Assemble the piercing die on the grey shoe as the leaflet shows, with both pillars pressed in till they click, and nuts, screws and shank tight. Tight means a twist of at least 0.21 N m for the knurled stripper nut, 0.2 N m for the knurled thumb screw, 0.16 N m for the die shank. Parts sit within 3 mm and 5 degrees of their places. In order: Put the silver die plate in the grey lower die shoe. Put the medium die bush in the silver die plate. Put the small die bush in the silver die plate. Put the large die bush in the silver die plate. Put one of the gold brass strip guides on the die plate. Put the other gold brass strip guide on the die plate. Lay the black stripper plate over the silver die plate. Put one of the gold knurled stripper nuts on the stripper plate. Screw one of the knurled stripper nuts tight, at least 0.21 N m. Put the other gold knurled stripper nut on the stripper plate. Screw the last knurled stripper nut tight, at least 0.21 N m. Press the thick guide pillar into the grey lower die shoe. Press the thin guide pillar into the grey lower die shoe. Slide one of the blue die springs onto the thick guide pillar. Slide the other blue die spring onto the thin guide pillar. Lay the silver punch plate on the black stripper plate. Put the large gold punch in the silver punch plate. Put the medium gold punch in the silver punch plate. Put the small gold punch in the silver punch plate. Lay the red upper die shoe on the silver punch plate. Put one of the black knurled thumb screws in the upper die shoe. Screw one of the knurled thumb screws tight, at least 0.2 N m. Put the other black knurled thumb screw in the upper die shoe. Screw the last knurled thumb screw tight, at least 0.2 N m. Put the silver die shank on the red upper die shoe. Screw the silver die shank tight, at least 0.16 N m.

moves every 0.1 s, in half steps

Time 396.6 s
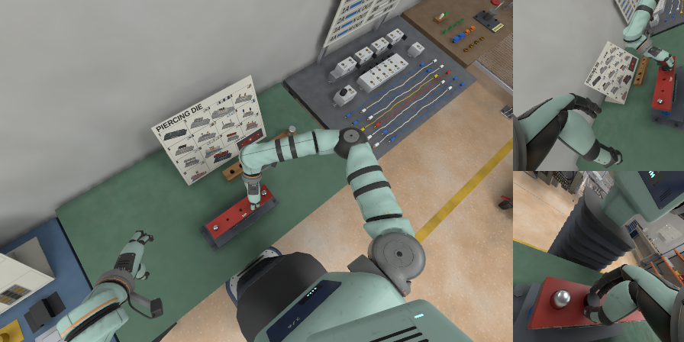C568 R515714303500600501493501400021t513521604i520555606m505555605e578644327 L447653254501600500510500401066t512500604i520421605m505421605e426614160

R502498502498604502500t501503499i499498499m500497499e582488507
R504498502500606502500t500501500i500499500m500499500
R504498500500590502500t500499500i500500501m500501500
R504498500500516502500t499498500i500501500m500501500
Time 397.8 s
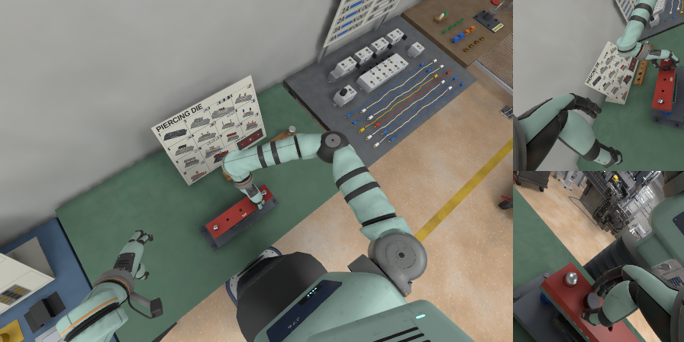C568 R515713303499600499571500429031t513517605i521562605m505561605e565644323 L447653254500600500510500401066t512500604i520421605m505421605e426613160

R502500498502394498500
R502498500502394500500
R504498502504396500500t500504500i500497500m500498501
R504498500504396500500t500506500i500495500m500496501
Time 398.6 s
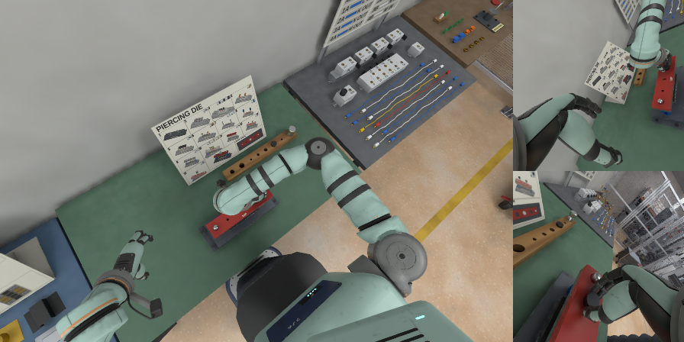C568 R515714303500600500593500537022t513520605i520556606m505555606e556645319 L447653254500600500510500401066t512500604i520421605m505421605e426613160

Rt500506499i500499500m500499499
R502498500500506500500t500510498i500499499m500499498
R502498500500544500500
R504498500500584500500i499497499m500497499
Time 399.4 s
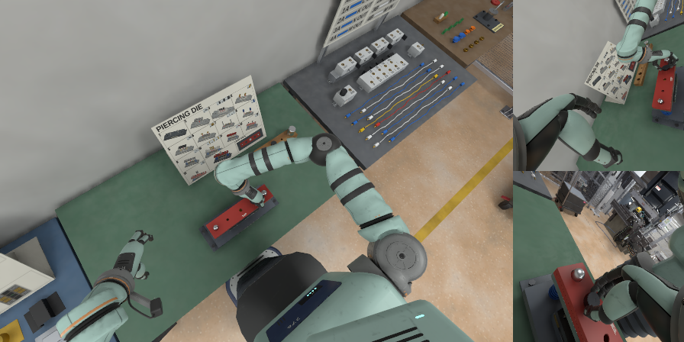C568 R515714303500600501580500440021t512522605i520556605m505556605e559643321 L447653254500600500510500401066t512500604i520421605m505421605e426613161

R504498500500606500500
R504498500498606502500
R504496500498604502500
R504498500500604502500e582498517
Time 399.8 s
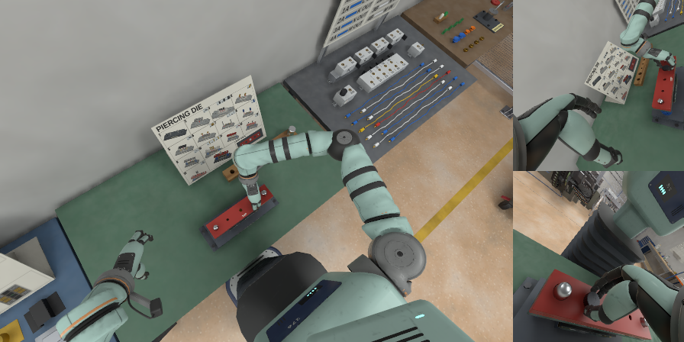C568 R515714303500600500514500401020t512522605i520556605m505556605e574645325 L447653254500600500510500401066t512500604i520421605m505421605e426613160

R504498500500606500500
R504498500500606502500t501506499m500497499
R504498500500606502500t501502500i500499500m500499500e576474505
R504496500498590502500t500499500i500501500m500501500
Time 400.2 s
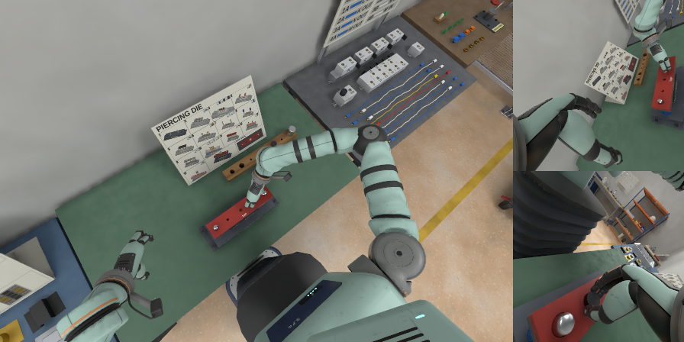C568 R515714303501600501439501421021t512522605i520556606m505556605e591641328 L447653254501600500510500401066t512500604i520421605m505421605e426614160

R504498500498516502500t500498500i500501500m500501500
R502498500500438502500t500498500i500502500m500502500
R500498498500402500500t500497500i500502500m500502500
R502498498500394500500t500496500i500504500m500504500e418516493
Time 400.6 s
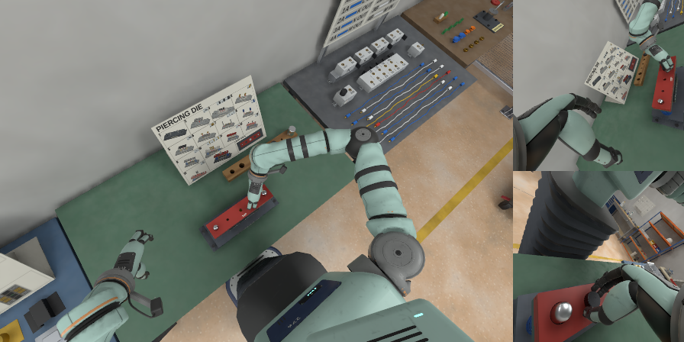C568 R515714304500600500479500402027t512520605i520559606m505559606e587644327 L447653254500600500510500401066t512500604i520421605m505421605e426614161

R502496498500394500500
R502496496502394500500
R502498496502396500500e414498481
R502498498502396500500
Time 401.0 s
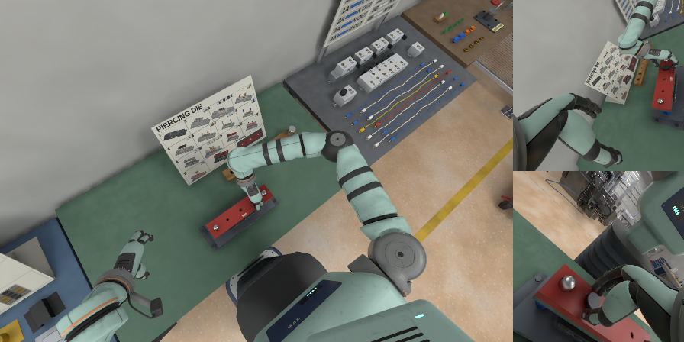C568 R515714303499600499555500416032t512517605i520562606m505562606e569644324 L447653254500600500510500401066t512500604i520421605m505421605e426613160

R502498500504394500500
R502496500504394498500
R502496498504394498500
R502498500504396500500t500504500i500496500m500496500
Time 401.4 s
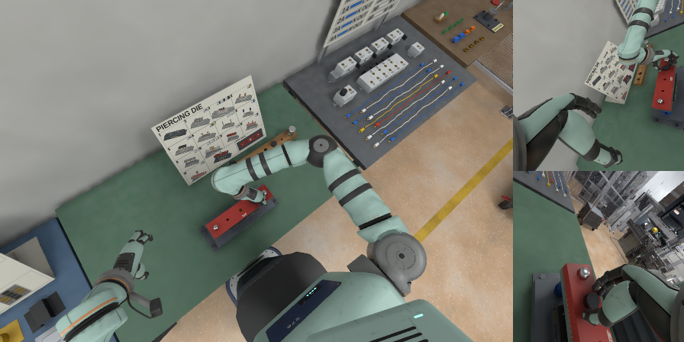C568 R515714303500600499598500482032t512517605i520562606m505562606e557644320 L447653254500600500510500401066t512500604i520421605m505421605e426614160

R504498500502396500500t500507500i500494500m500494500
R504496500502402500500i500494500
R504496500502438500500t500501500i500493500m500494500
R504498498i500493500m500494500
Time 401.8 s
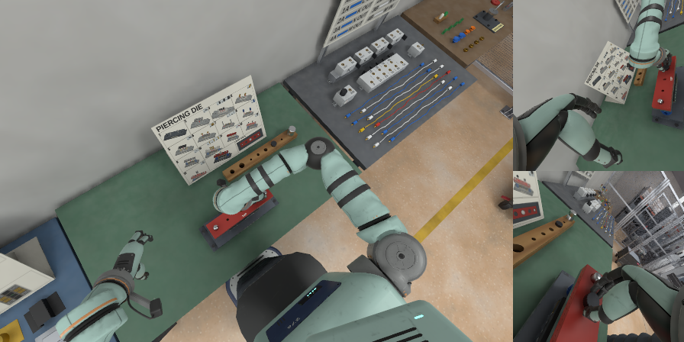C568 R515714303500600500593500537022t513520605i520555606m505556606e556645319 L447653254500600500510500401066t512500604i520421605m505421605e426614160

Ri500497499m500494499
Rt500506499i499497499m500499499
R502498500500508502500t501510498m500499498
R502498500500544502500i499497499
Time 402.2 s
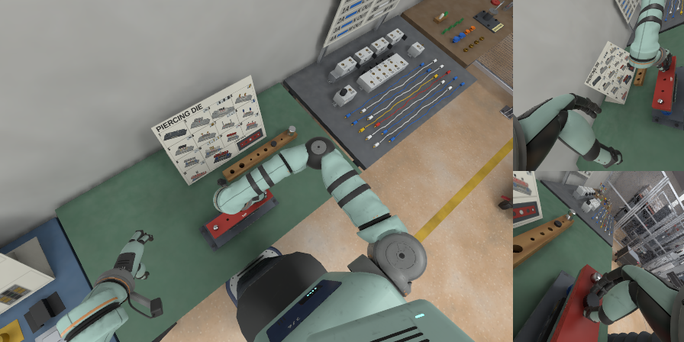C568 R515714303499600500595501531021t512521605i520554606m505555605e556645319 L447653254500600500510500401066t512500604i520421605m505421605e426614160

R502498498500584500500m500497499
R502498500500600500500t501508498i499496499
R504496500500604500500
R504496500500604500500
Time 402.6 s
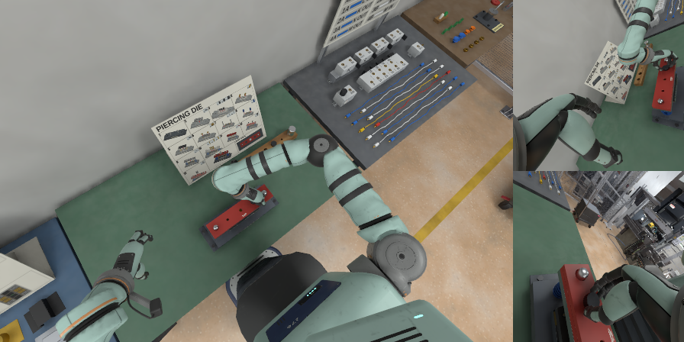C568 R515714303500600500590500457020t512522604i520555606m505555606e557643320 L447653254500600500510500401066t512500604i520421605m505421605e426614160

R504498500500604502500
R502498500500604502500
R502498500498604500500
R504498500498604502500
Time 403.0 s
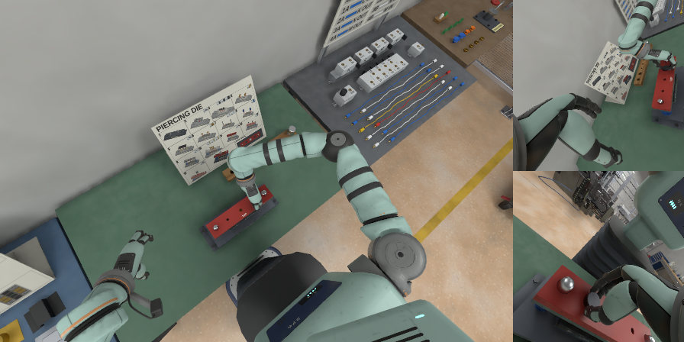C568 R515714303500600500533500405020t512522604i520555606m505555606e569645324 L447653254500600500510500401066t512500604i520421605m505421605e426614160

R504496500500604502500e584496517
R504498500500606502500t502507499i500495499
R502498500500604502500t502505499i500496499
R504498500500604502500t500502500i500499500m500499500e574474505
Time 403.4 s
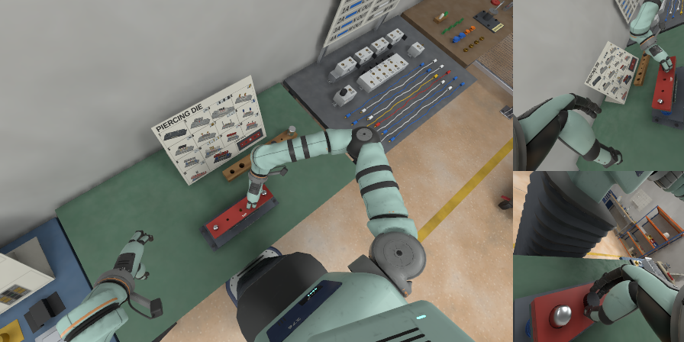C568 R515714303501600501455501411020t512522604i521555606m505555606e587643327 L447653254500600500510500401066t512500604i520421605m505421605e426613160

R504498500500590502500t499499500i499501500m500501500
R504498500498516502500t499498500i499501500m500501500
R502496500500436502500t500498500i499502500m500502500
R502498500500402500500t500497500i500502500m500502500
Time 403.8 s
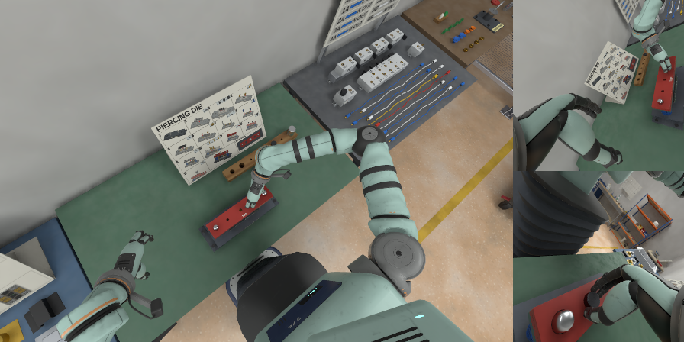C568 R515714304500600500460500408025t511520604i520558606m505558606e591642328 L447653254500600500510500401066t512500604i520421605m505421605e426614161

R502498498500396500500t501495500i500506499m500505499e418516493
R502498496500394500500t501497500
R502496496502394500500i500503499
R502498498502394500500m500501500
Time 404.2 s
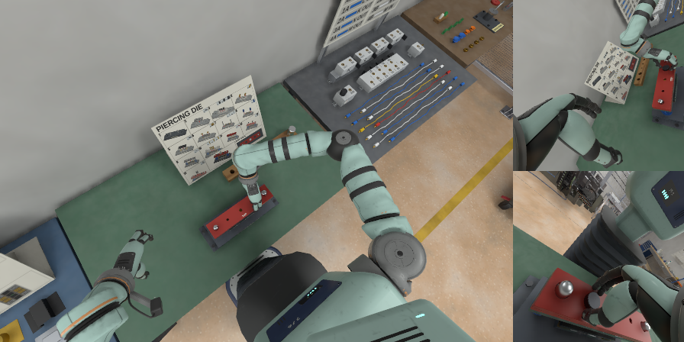C568 R515714303499600499537500407033t512517604i520563605m505563605e574645325 L447653254500600500510500401066t512500604i520421605m505421605e426613160

R502498498502394500500i500499500m500499500e420492479
R502496498504394500500
R502496500504394500500
R502496500504394500500
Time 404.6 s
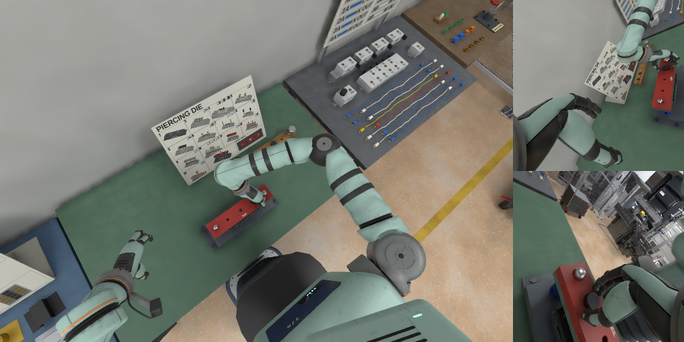C568 R515714303499600499592500462032t512517604i520562605m505562605e560644321 L447653254500600500510500401066t512500604i520421605m505421605e426614160

R504498500504394498500t500503500i500498500m500497500
R504498500504394500500t500505500i500495500m500495500
R504498500502402500500m500495500
R502496498502440500500t500505500i500495500m500495500
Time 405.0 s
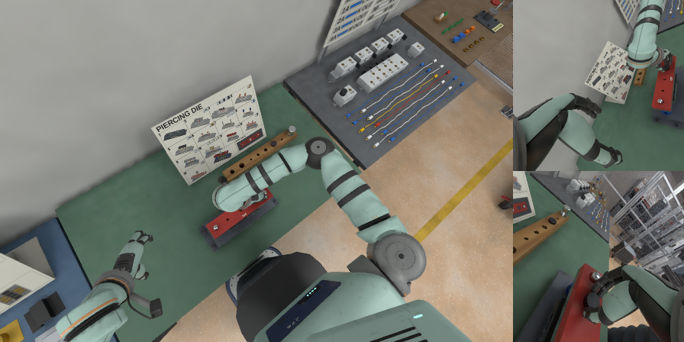C568 R515714303500600499594500534024t512520605i520557605m505557605e556645319 L447653254500600500510500401066t512500604i520421605m505421605e426614160

R502496498502480500500t500499500i500495500m500495500
Rt500499500i500495500m500495500
Rt500504499i500499499m500499499
R502498500500508500500t501508498i499499499m500498498
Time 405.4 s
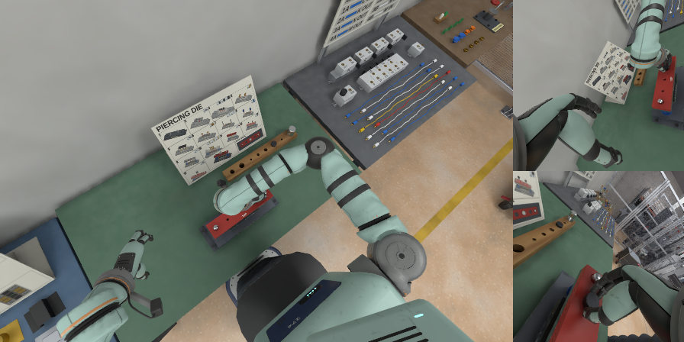C568 R515714303500600500593500537022t512520605i520555605m505555605e555645319 L447653254500600500510500401066t512500604i520421605m505421605e426614161

R502498500500544500500i499499499
R502498500500584502500t501507499i499497500m500497499
R504498500500600502500
R504496500500604500500i500496499
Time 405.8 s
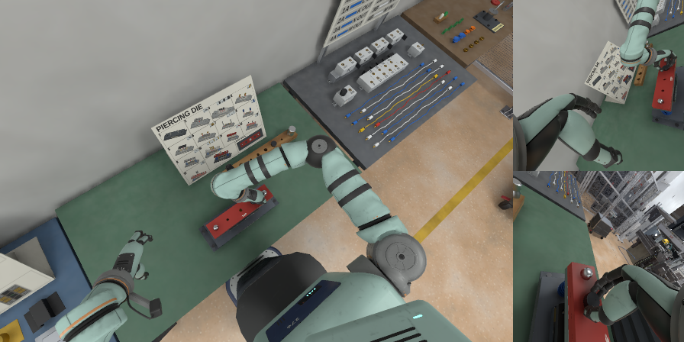C568 R515714303500600500597500477021t512521604i520555606m505555605e556643319 L447653254500600500510500401066t512500604i520421605m505421605e426614160

R504498500500606500500
R504498500500606500500
R504498500498606502500
R504498500498606502500
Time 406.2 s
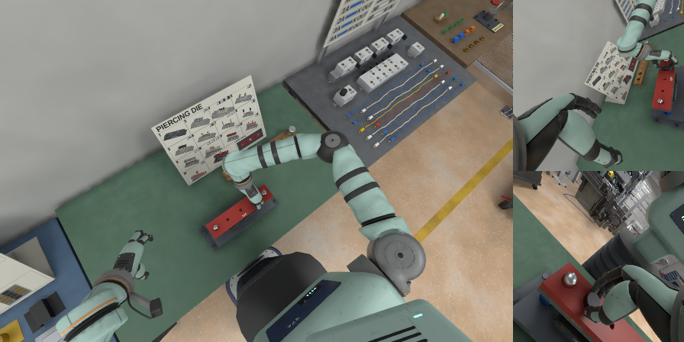C568 R515714303500600500551501414021t512522604i521555605m505555605e566644323 L447653254500600500510500401066t512500604i520421605m505421605e426614160

R504498500500606500500
R504498502500606500500
R504498502498606502500e586492513
R504498500498604502500t501504499i499498499m500497499
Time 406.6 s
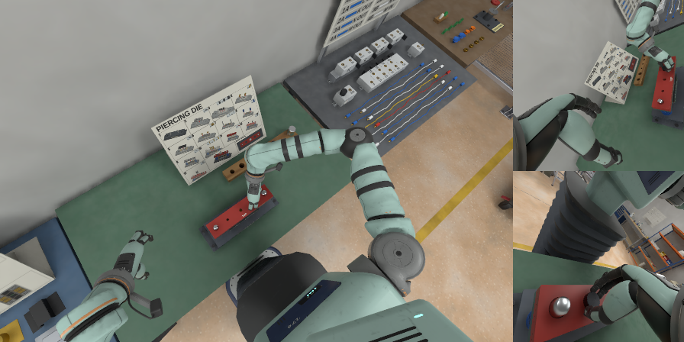C568 R515714303500600501474501404021t512522604i521555605m505555605e583644327 L447653254501600500510500401066t512500604i520421605m505421605e426614160

R504498500500604502500t500501500i500499500m500499500
R504498500500592502500t500499500i500501500m500501500
R504498500498518502500t500498500m500501500
R502498500498438502500t500497500i500501500m500501500e464520500
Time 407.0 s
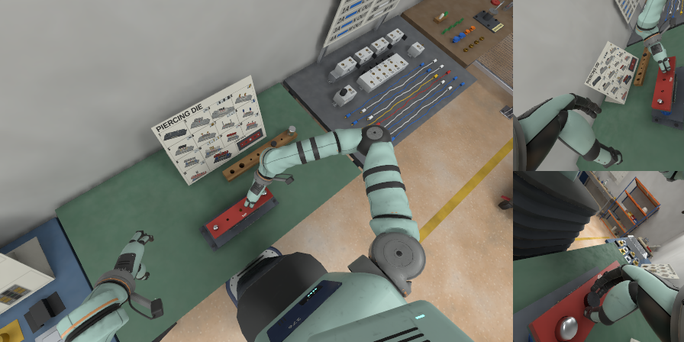C568 R515714303500600500443500418024t512521604i521557605m505558606e594641328 L447653254500600500510500401066t512500604i520421605m505421605e426614160

R500498500500402500500t500497500i500502500m500502500
R500496500500396500500t500496500i500504500m500503499
R502498498500394500500m500503499e414510489
R502498496502394500500
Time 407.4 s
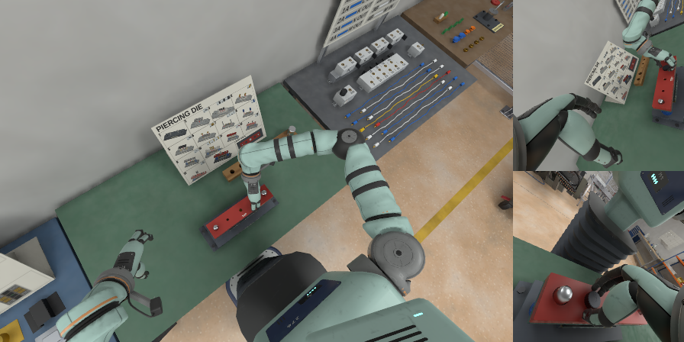C568 R515714304499600499519499402031t511517604i521561605m505561605e578645326 L447653254500600500510500401066t512500604i520421605m505421605e426614161

R502496496504396500500t501499500
R504496498502396498500t501500500
R504498498502394498500e430490477
R502498500504394500500i499501500
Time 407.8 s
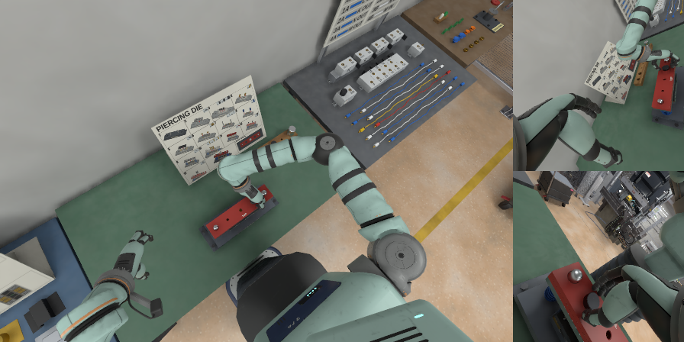C568 R515714303499600499584500445032t512517604i521561605m505561605e562644322 L447653254500600500510500401066t512500604i520421605m505421605e426614160

R502498500504396500500
R502498500504396500500t500503500i499497500m500498500
R504498500502396500500t500505500i500495500m500496500
R504496498502402500500
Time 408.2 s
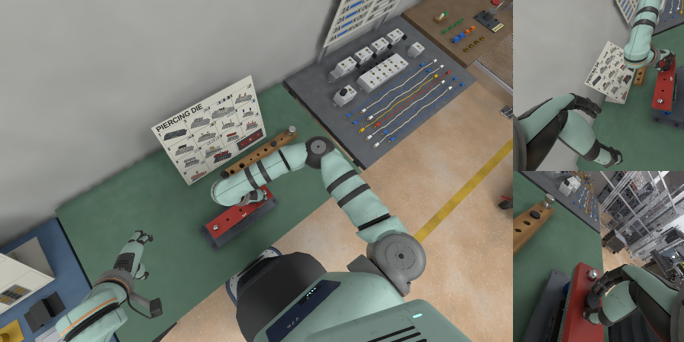C568 R515714303500600499598500521026t512520604i520558605m505559605e556644319 L447653254500600500510500401066t512500604i520421605m505421605e426614160

R504496498502440500500t500505500i500495500m500496500
R504498500502480500500t500499500i500495500m500496500
Ri500495500m500496500
R502498500i500501500m500496501
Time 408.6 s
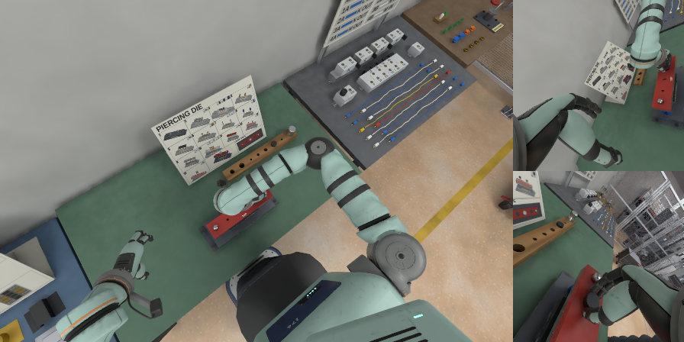C568 R515714303500600500593500538023t512519605i520554606m505555605e556645319 L447653254500600500510500401066t512500604i520421605m505421605e426614161

R502498498500508500500t500501500i500499500m500500501
R502498498500540500500t501506499i500497499m500499499
R502498500500574502500
R502498500500588502500t501506499m500498499
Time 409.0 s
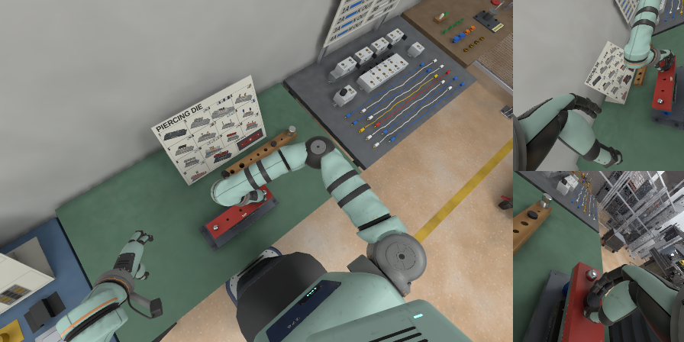C568 R515714303499600500600501501021t512521604i521554605m505556605e555644319 L447653254500600500510500401066t512500604i520421605m505421605e426614160

R502496500500590500500m500497499
R502496500500592500500i499497499
R504498500500592500500i499496499m500496499
R504498498500590500500t501505499
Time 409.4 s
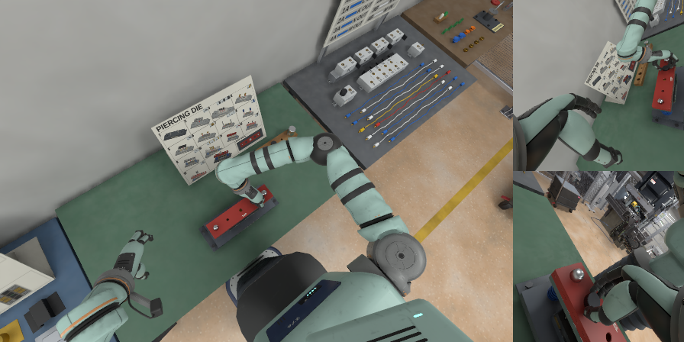C568 R515714303500600501577500436021t512521604i521554605m505556605e560643321 L447653254500600500510500401066t512500604i520421605m505421605e426614160

R502496500498590502500t501504499i499497499m500497499
R502496500498590502500t500501500i500499500m500499500
R502496500500578502500t500499500i500501500m500501500
R502498500500514500500t500498500i500501500m500501500
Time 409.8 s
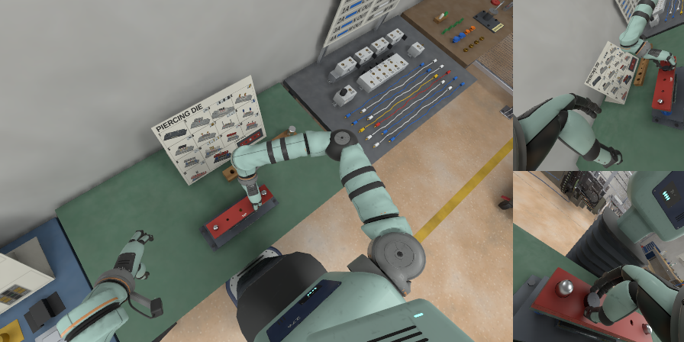C568 R515714304500600501530501404023t512521604i521555605m505557606e572645325 L447653254500600500510500401066t512500604i520421605m505421605e426614160

R502498500500446500500t500498500i500502500m500502500
R500498498500416500500t500497500i500503500m500502500
R500498498500410500500t500497500i500504500m500504500e440492479
R502496498500408500500t501498500i500505500
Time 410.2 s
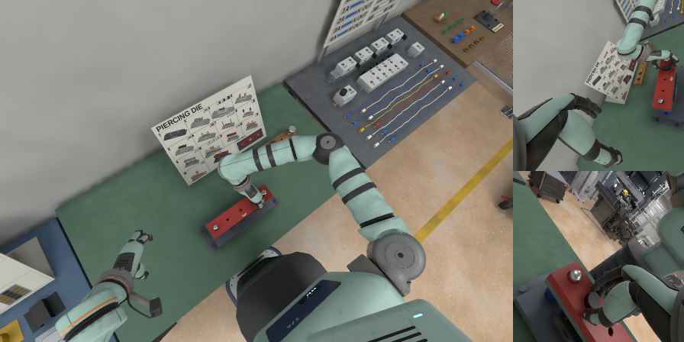C568 R514714304500600500579500439029t512518604i521559605m505560606e562644322 L446653254500600500510500401066t512500604i520421605m505421605e426614161

R504496498502406500500
R504498498502406500500i499502500m500501499
R504498498500408500500t501503500i499496500m500496499
R504498500500410500500t500505500i499494500m500494500
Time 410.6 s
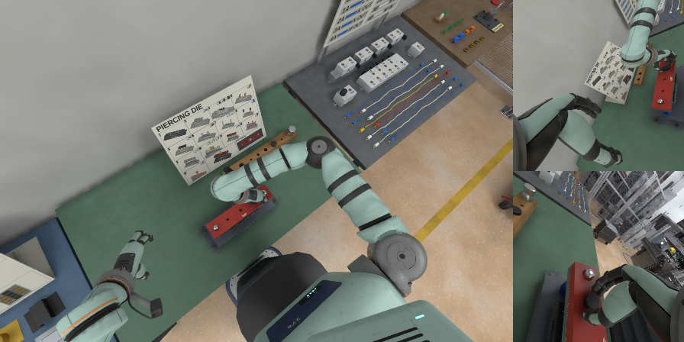C568 R515714303500600499600500505028t513519604i520559606m505560605e556644319 L447653254500600500510500401066t512500604i520421605m505421605e426614160

R502498500502416500500m500495500
R502498498502448500500t500499500i500494500m500495500
R504498498i500494500m500495500
R504498500500498500500t500501500i500499500m500499500
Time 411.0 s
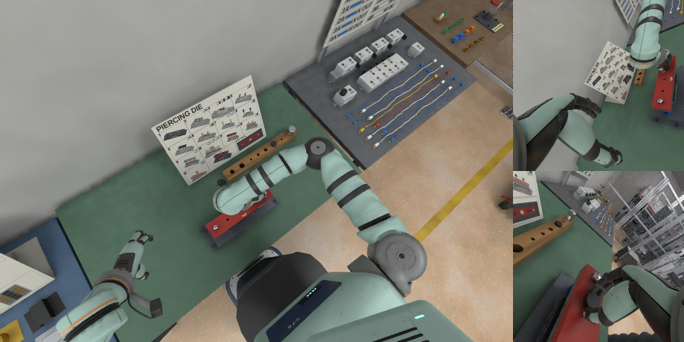C568 R515714303500600500593500536023t513519604i520554606m505555606e555645319 L447653254500600500510500401066t512500604i520421605m505421605e426614160

Rt500506499i499498499m500498499
R502498498500508500500t501509498i499497498m500498498
R502498498500544500500t501509498m500497498
R502496500500580500500t501506499
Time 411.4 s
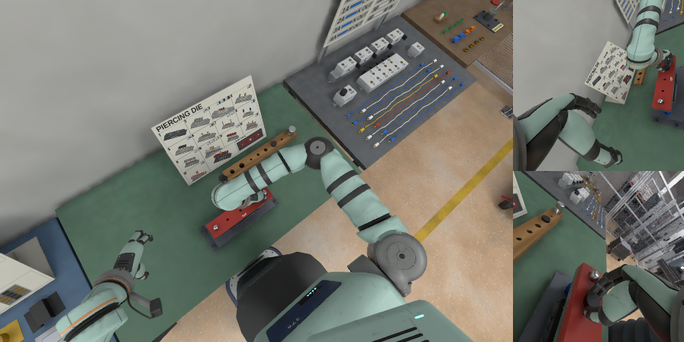C568 R515714303500600500599500514021t512521604i520555605m506555605e555644319 L447653254500600500510500401066t512500604i520421605m505421605e426614160

R502496500500598502500
R504496500500602502500
R504496500500602500500t502507499i500496499
R502496500500602500500t502506499
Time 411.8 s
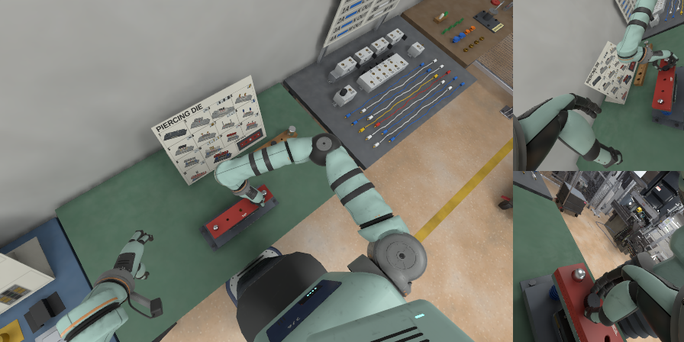C568 R515714303500600501581500441021t511521604i520554605m506556605e559643321 L447653254500600500510500401066t512500604i520421605m505421605e426614160

R502496498498602502500t503508499m499496499
R502498498498594502500t504508498i499496499m499494498
R502498500498558500500t503509498
R502498500500520500500
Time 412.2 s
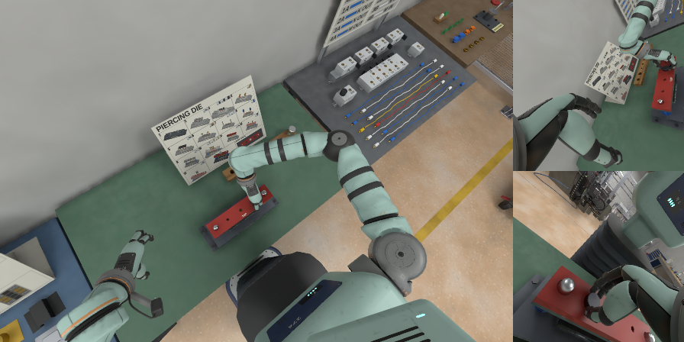C568 R515714303500600500538500407020t511522604i521554605m505556605e570644325 L447653254500600500510500401066t512500604i520421605m505421605e426614160

hold
Rt505508498
Rt504506499i499497499m500496499
Rt501502500i500499500m500499500
Rt500499500i500501500m500501500
Rt500499500i500501500m500501500
Rt500498500i500502500m500502500
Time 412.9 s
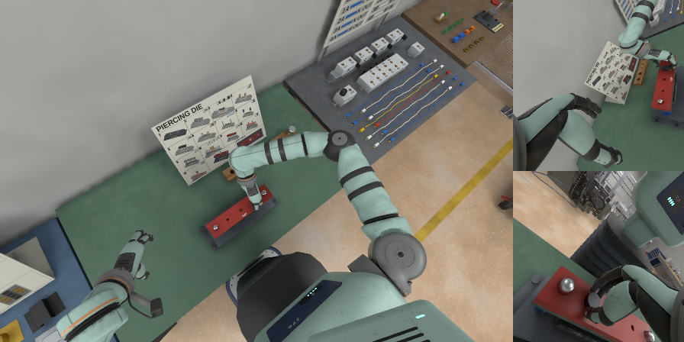C568 R515714303500600500538500407023t511521604i521555605m505557605e570644325 L447653254500600500510500401066t512500604i520421605m505421605e426614160

Rt500497500i500502500m500502500
Rt500496500i500504500m500504500
Rt500498500m500503500
Rt500499500i500503500
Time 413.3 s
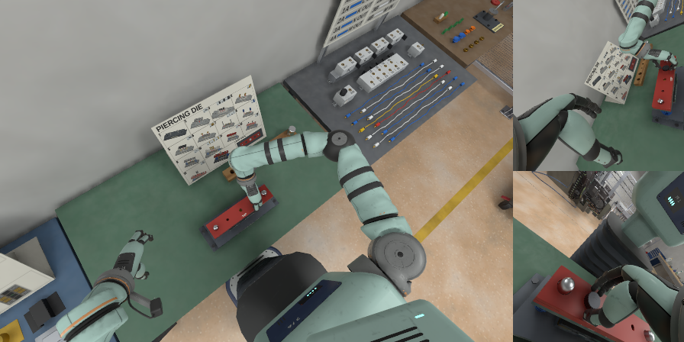C568 R515714303500600500538500407030t511518604i521559605m505561605e570644325 L447653254500600500510500401066t512500604i520421605m505421605e426614160

Rt501499500i499502500
Rt502499500i499502500
R502496500
Rt501503500i500497500m500497500
R500496498t501505500i500495500m500495500
hold
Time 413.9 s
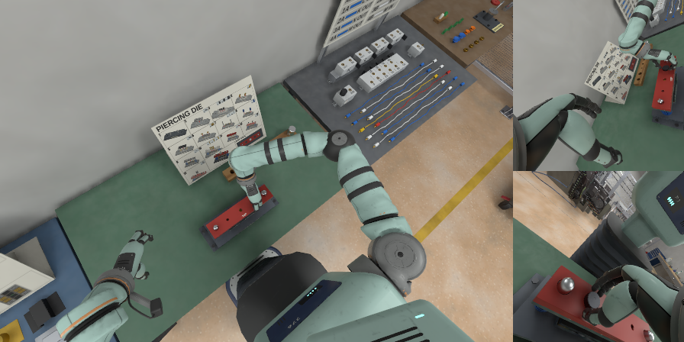C568 R514714303500600500538500407027t512519604i520559605m505559605e570644325 L447653254500600500510500401066t512500604i520421605m505421605e426614160

Rt500504500i500495500m500495500
Rt500503500i499500500m500495500
R504498500t500504499i499498499m500497499
Rt501516496i499492498m500493497
Rt502522493i499488497m500490495
R502498500500504502500i499489497
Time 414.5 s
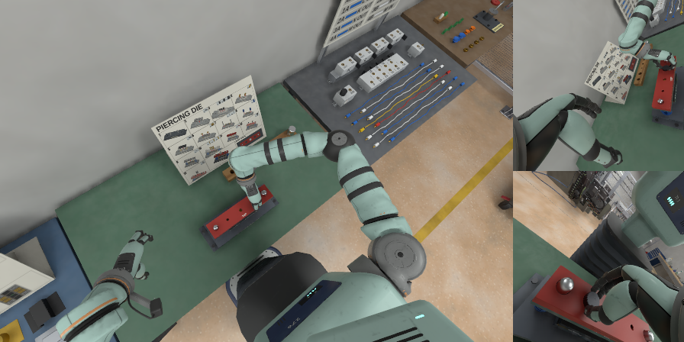C568 R514714303500600500538500407020t512523604i520556605m505555605e570644325 L447653254500600500510500401066t512500604i520421605m505421605e426614160

R502498502500516502500t503521493i498488497m500488496
R502498504500530500500
R504498504500538500500t504524491i498487496m499486494
R504498506500540500500t506526489i498485495m499484493
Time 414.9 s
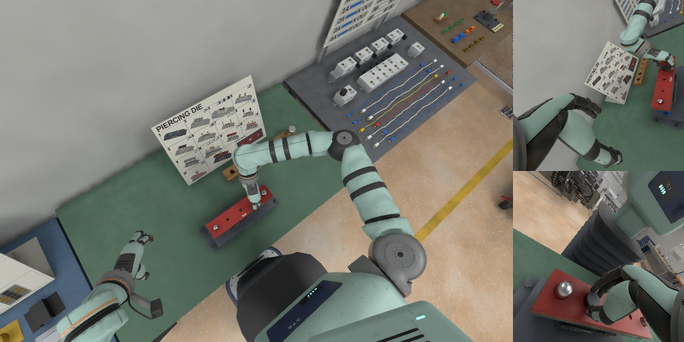C568 R515714304500600500519500402019t510524604i520555605m506556606e575645326 L447653254500600500510500401066t512500604i520421605m505421605e426614160

R502498506500540500500t507529487i497484494m498482491
R502498504500538502500
R504498504500538502500t509528488
R504498502500540500500m501482492e532490504
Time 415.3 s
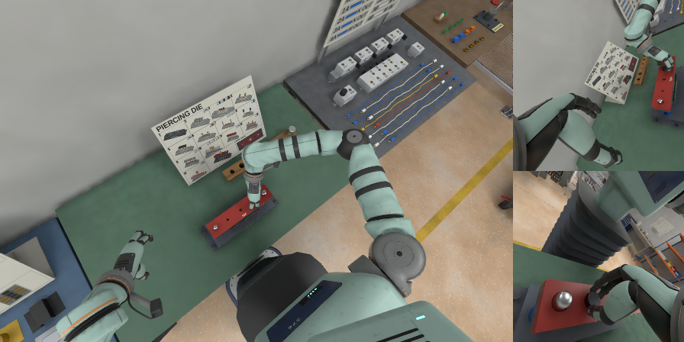C568 R515714304500600500491500400017t508526603i521555605m503556605e582645327 L447653254500600500510500401066t512500604i520421605m505421605e426614161

R504496502500540500500
R504496502500538502500
R504498502500524502500t512527488m499481491
R504498504500510500500
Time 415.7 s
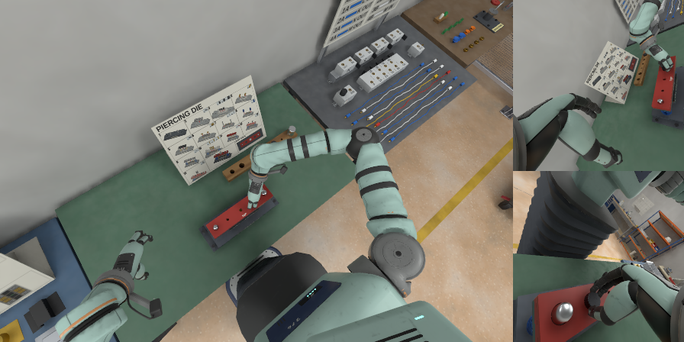C568 R515714304500600500467500406017t507526603i521554605m506557606e588644327 L447653254501600500510500401066t512500604i520421605m505421605e426614161

Rt514527488
hold
R502498500500500500500
Rt515528487i497484494
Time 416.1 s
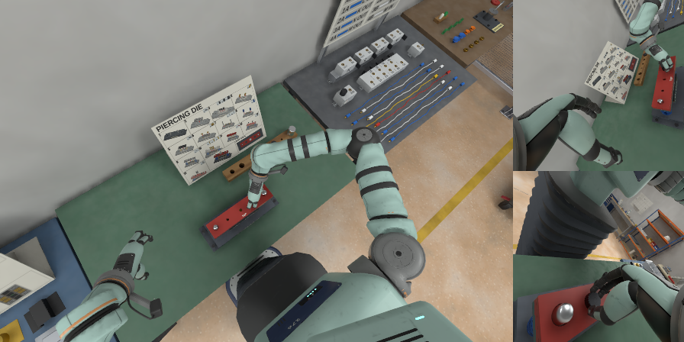C568 R515714304500600499467500406017t507525603i521554605m504556606e587644327 L447653254500600500510500401066t512500604i520421605m505421605e426614161

hold
hold
R502498498500500500500
hold
